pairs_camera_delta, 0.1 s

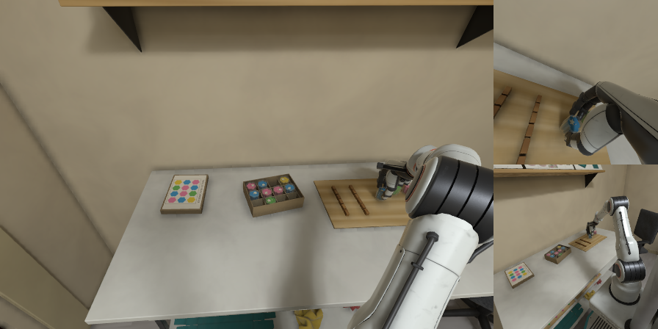R 566 107 913, 3 77 64, 34 -61 72, 38, tips 21 37 176, 34 97 178, 9 97 178, -14 57 89, -30 57 80. Base. Camera 699, 0 -80 -60

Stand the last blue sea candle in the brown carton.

position x=-2 y=-25 z=-19 rotation rx=-0.1 ry=+0.8 rz=+0.6 grip=-15 thumb thumb_x=+1 thumb_y=+8 thumb_z=-2 index index_x=-1 index_y=-4 index_z=-1 middle middle_x=+0 middle_y=-5 middle_z=-1 ring ring_x=-1 ring_y=+0 ring_z=-4 little little_x=+0 little_y=+1 little_z=-2 | base forward=+0 left=+0 turn_left=+0.0
